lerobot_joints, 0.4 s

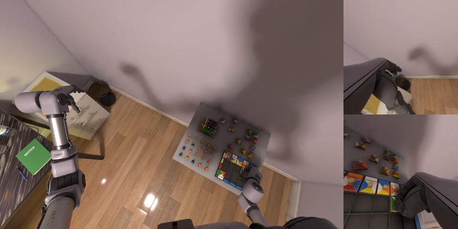R joints -47 19 90 -41 -39 112, 114 -467 35, 3 -1 -100, 45 -89 2, 5, tips 15 35 124, 21 56 126, 5 54 125, -12 42 58, -28 39 53. L joints 25 25 93 25 -81 1, 593 425 338, 0 0 -100, -100 0 0, 96, tips 15 12 123, 26 -105 124, 5 -106 125, -16 -106 122, -40 -102 103. Torso joints 719. Base. Camera 215 -8 946, 36 -5 -93, -14 -99 0
{"right_j1.pos": -47.4, "right_j2.pos": 19.3, "right_j3.pos": 89.5, "right_j4.pos": -41.1, "right_j5.pos": -38.6, "right_j6.pos": 111.5, "right_grip.pos": 5, "right_thumb_x.pos": 14.8, "right_thumb_y.pos": 35.4, "right_thumb_z.pos": 124.0, "right_index_x.pos": 21.2, "right_index_y.pos": 56.0, "right_index_z.pos": 125.6, "right_middle_x.pos": 5.0, "right_middle_y.pos": 53.8, "right_middle_z.pos": 125.0, "right_ring_x.pos": -11.7, "right_ring_y.pos": 42.0, "right_ring_z.pos": 57.8, "right_little_x.pos": -27.6, "right_little_y.pos": 39.4, "right_little_z.pos": 52.7, "left_j1.pos": 25.3, "left_j2.pos": 25.3, "left_j3.pos": 92.5, "left_j4.pos": 25.0, "left_j5.pos": -80.6, "left_j6.pos": 1.1, "left_grip.pos": 100, "left_thumb_x.pos": 15.0, "left_thumb_y.pos": 12.0, "left_thumb_z.pos": 123.1, "left_index_x.pos": 25.9, "left_index_y.pos": -105.4, "left_index_z.pos": 124.4, "left_middle_x.pos": 5.0, "left_middle_y.pos": -106.2, "left_middle_z.pos": 125.3, "left_ring_x.pos": -16.1, "left_ring_y.pos": -106.4, "left_ring_z.pos": 121.7, "left_little_x.pos": -39.7, "left_little_y.pos": -102.0, "left_little_z.pos": 103.2, "t1.pos": 718.9, "forward.pos": 0.0, "left.pos": 0.0, "turn_left.pos": 0.0}

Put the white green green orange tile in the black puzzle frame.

{"right_j1.pos": -46.7, "right_j2.pos": 19.0, "right_j3.pos": 88.0, "right_j4.pos": -41.9, "right_j5.pos": -37.8, "right_j6.pos": 112.0, "right_grip.pos": 9, "right_thumb_x.pos": 14.7, "right_thumb_y.pos": 33.8, "right_thumb_z.pos": 123.9, "right_index_x.pos": 21.3, "right_index_y.pos": 58.2, "right_index_z.pos": 125.8, "right_middle_x.pos": 5.0, "right_middle_y.pos": 56.4, "right_middle_z.pos": 125.2, "right_ring_x.pos": -11.6, "right_ring_y.pos": 42.1, "right_ring_z.pos": 57.2, "right_little_x.pos": -27.4, "right_little_y.pos": 39.7, "right_little_z.pos": 52.3, "left_j1.pos": 25.3, "left_j2.pos": 25.3, "left_j3.pos": 92.5, "left_j4.pos": 25.1, "left_j5.pos": -80.6, "left_j6.pos": 1.1, "left_grip.pos": 100, "left_thumb_x.pos": 15.0, "left_thumb_y.pos": 12.0, "left_thumb_z.pos": 123.1, "left_index_x.pos": 25.9, "left_index_y.pos": -105.4, "left_index_z.pos": 124.4, "left_middle_x.pos": 5.0, "left_middle_y.pos": -106.2, "left_middle_z.pos": 125.3, "left_ring_x.pos": -16.1, "left_ring_y.pos": -106.4, "left_ring_z.pos": 121.7, "left_little_x.pos": -39.7, "left_little_y.pos": -102.0, "left_little_z.pos": 103.2, "t1.pos": 718.9, "forward.pos": 0.0, "left.pos": 0.0, "turn_left.pos": 0.0}
